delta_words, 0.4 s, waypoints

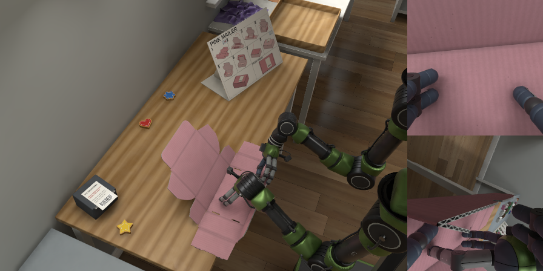R 226 1306 940, -34 50 -80, 22 -78 -58, 80, tips 0 -49 145, 12 48 147, -12 48 147. L 107 1354 912, -42 88 23, 57 6 82, 81, tips 0 50 145, 12 -48 147, -12 -47 146. Base. Camera 2156, 0 75 67, 100 0 0

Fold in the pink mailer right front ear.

R left 1 away 1 tipaway 0 close 1t500501500i500500500m500500500 L left 1 down 10 near 1 tipaway 1 tipright 1 open 7t500500501i500500500m500489501 B500500500
